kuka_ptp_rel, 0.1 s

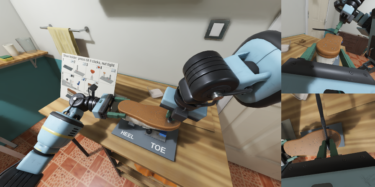R joints 144 41 -98 130 -90 82 118, 432 -137 174, 31 3 -95, -45 -87 -17, 12. L joints 70 22 -31 86 -59 76 -70, 515 34 141, -22 -97 -1, -97 23 -2, 75. Torso joints 355. Base. Camera 216 -7 466, 77 -7 -64, -9 -100 0

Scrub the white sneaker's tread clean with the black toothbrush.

R: PTP_REL {A1 -0.06, A2 0.57, A3 -0.51, A4 -1.18, A5 -0.19, A6 -0.36, A7 -1.75}
R: GRIP(0.0)
L: GRIP(66.0)
